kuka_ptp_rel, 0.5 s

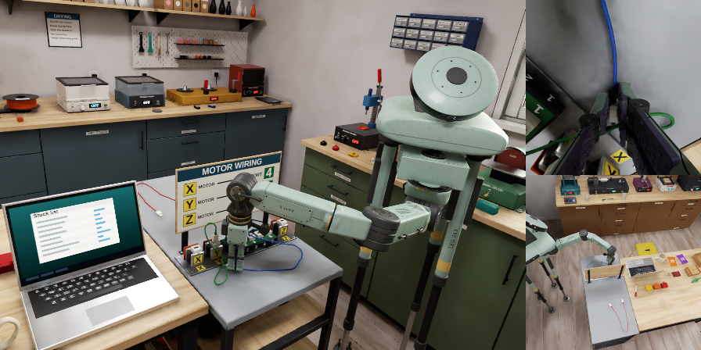R joints 18 101 86 70 78 96 167, 584 -503 34, -5 -3 -100, 97 24 -6, 10. Torso joints 619. Base. Camera 1479 -186 704, -89 -26 -38, -31 95 9

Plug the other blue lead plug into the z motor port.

PTP_REL {A1 -7.55, A2 -5.03, A3 -5.12, A4 1.67, A5 -7.56, A6 -2.19, A7 -6.16}
GRIP(0.0)
